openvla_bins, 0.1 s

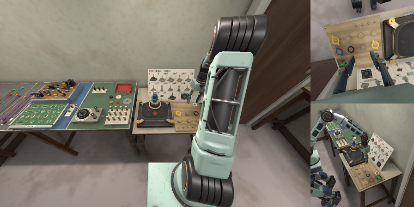R 285 -22 780, 0 66 75, -100 7 -7, 58. Base. Camera 753, 0 -66 -75

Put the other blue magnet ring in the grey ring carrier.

143 135 136 128 121 121 108 128 128 128
